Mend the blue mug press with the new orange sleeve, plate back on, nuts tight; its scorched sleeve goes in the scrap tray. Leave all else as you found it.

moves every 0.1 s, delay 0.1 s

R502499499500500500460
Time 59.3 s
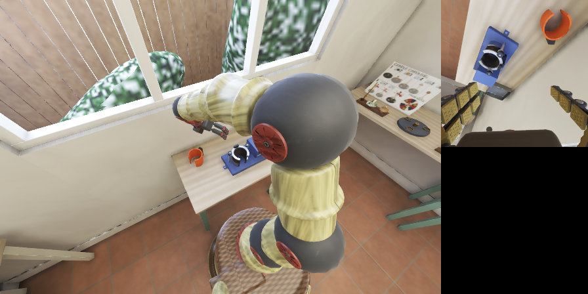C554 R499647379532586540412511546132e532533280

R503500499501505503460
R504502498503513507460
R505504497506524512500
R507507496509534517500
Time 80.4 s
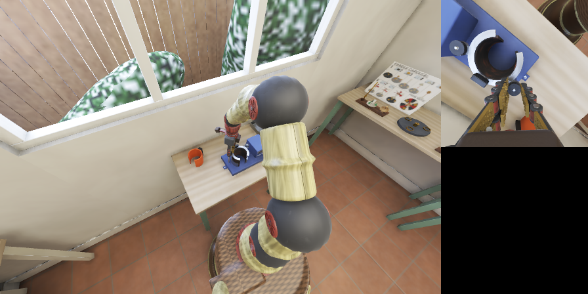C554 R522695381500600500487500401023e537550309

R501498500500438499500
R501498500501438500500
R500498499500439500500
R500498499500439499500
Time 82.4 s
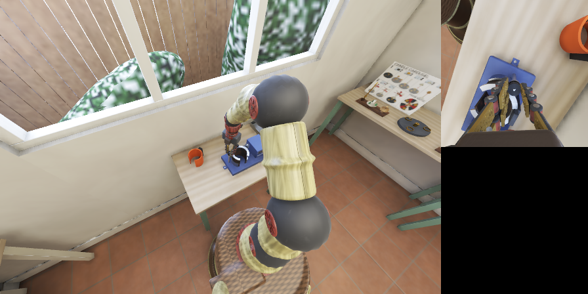C554 R522695381499600500412500547023e537550309

R502498499501464499500
R502498499500479499500
R502498499500490499500
hold
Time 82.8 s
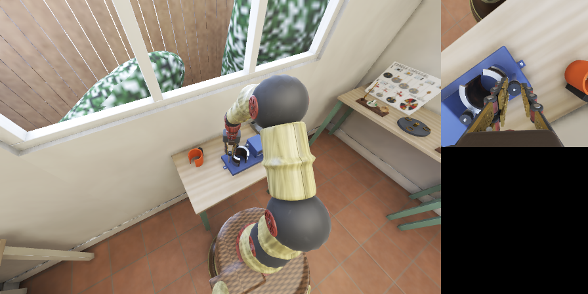C554 R522695381500600500400500503027e537550309

hold
hold
hold
hold
R500498500500525500500
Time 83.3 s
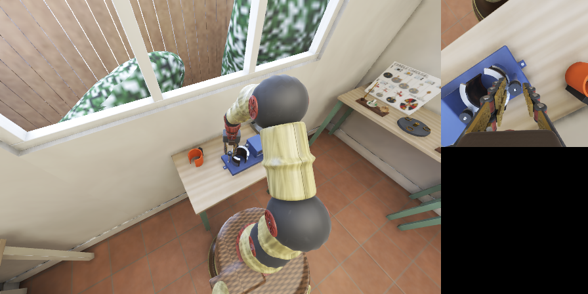C554 R522695381500600500400500502033e537550309

R500498499500550501500
R501499499500561501500
R501499499500562501500
R501499499500562501500
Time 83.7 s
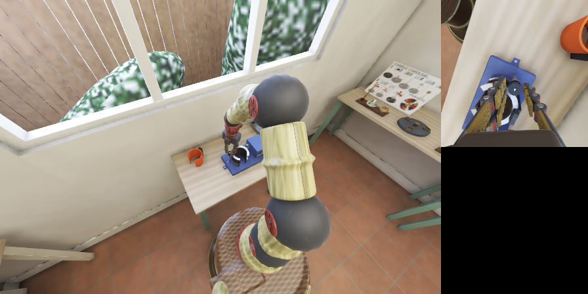C554 R522695381500600500431500573033e537550310

R501498499500561500500
R501498499500561500500
R500498500500561501500
R500499499500562501500
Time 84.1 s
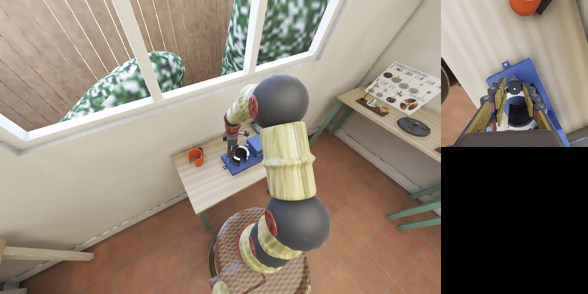C554 R522695381500600500513500599033e537549309

R501499499500562501500
R501499499500561501500
R501498499500561501500
R500498499500562501500
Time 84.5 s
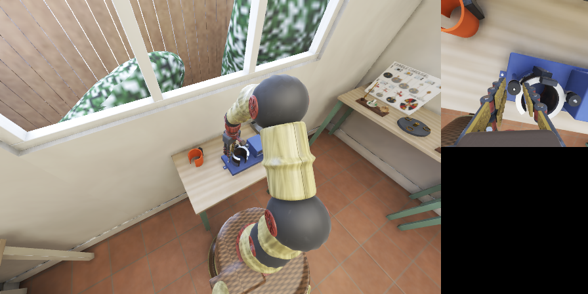C554 R522695381500600500580500561033e537549309

R500498499500562501500
R500499499499561501500
R501499499499561501500
R501498499500562500500
